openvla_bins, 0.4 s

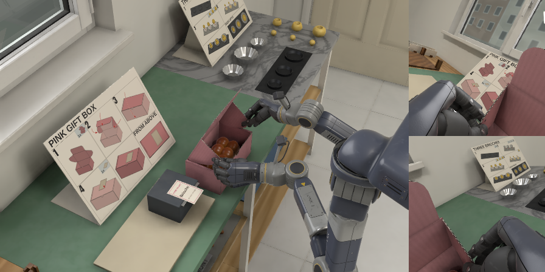R 134 -50 1678, -77 49 40, -7 -70 71, 4, tips 19 33 125, 21 53 126, 4 50 124, -13 48 121, -28 51 109. L 40 76 1540, -67 -21 71, 74 -20 64, 0, tips 16 -37 124, 21 -55 127, 4 -48 124, -13 -48 122, -21 -49 108. Camera 1212, 0 -74 -67

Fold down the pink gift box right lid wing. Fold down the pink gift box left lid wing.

135 125 121 128 128 128 129 126 111 128 128 151 126 128 145 129 128 152 129 128 149 128 128 128 128 128 128 128 0 128 128 128 128 128 128 128 128 128 128 128 128 128 128 128
